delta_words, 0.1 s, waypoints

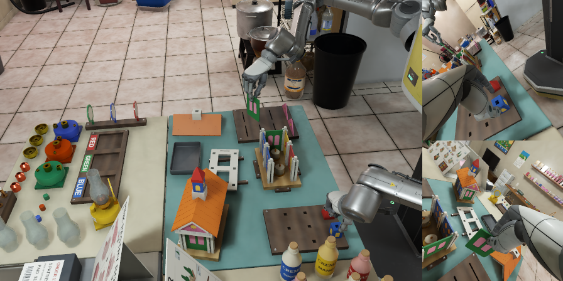R 117 790 1195, -11 99 -8, -83 -13 -54, 0, tips 18 45 133, 18 58 135, 7 48 67, -11 47 60. L 337 930 716, 0 100 0, 7 0 -100, 22, tips 14 -24 134, 16 -77 135, 7 -47 80, -11 -44 71. Base. Camera 1008, -3 64 77, 100 5 0

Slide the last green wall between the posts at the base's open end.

R right 18 up 20 near 55 ccw 14t504538478i509458472m500500500r500499500 L near 1 close 1t501499500i500500500m500500500r500500500 B500499500
